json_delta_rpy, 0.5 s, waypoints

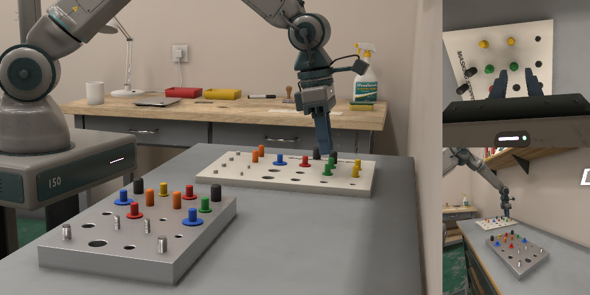R 634 193 74, 18 2 -98, 15 -99 0, 31. Camera 941 -878 315, -44 87 -22, 89 45 0

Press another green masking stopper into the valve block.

{"arm": {"position": {"x": 2.8, "y": 7.0, "z": -4.0}, "rotation": {"roll": 0.2, "pitch": -0.2, "yaw": 0.0}}}
